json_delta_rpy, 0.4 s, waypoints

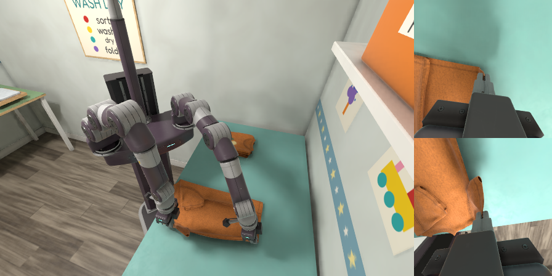R 416 -56 884, 0 -1 -100, 68 -73 1, 3. L 625 228 828, 21 21 -95, 68 -73 -1, 4. Base. Camera 841 -118 1662, -68 38 -63, 49 87 0

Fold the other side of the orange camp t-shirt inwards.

{"right": {"position": {"x": -39.7, "y": 43.8, "z": 26.9}, "rotation": {"roll": 0.1, "pitch": 0.4, "yaw": 0.0}, "grip": 0.05}, "left": {"position": {"x": -14.3, "y": 15.9, "z": 10.6}, "rotation": {"roll": -0.6, "pitch": 0.8, "yaw": -0.1}, "grip": 0.06}, "base": {"forward": 0.1, "left": -0.1, "turn_left": 0.0}}
